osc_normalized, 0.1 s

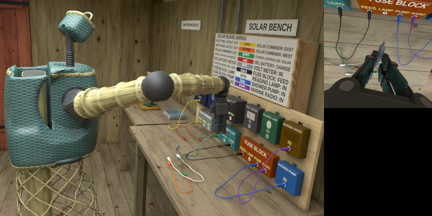R 737 -425 242, 9 -3 -100, -27 -96 0, 13. Base. Camera -94 -1675 726, 36 90 -26, 93 -36 5

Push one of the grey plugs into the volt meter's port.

[0.136, 0.005, 0.024, -0.002, -0.012, 0.080, 1.00, 0.000, 0.000, 0.000]
